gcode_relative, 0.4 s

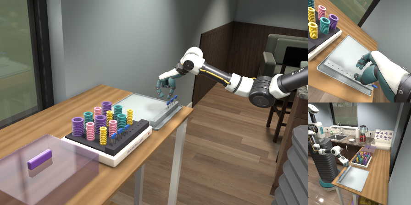R 544 -536 119, 0 0 -100, 93 -36 0, 20, tips 15 29 124, 23 64 125, 7 64 125, -10 41 66, -21 39 60. Base. Camera 492 659 601, 8 -91 -40, -99 -11 7

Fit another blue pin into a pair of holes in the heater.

G91 G1 X-14.1 Y-34.4 Z-19.7 A-0.1 B0.2 C0.1 S19.8
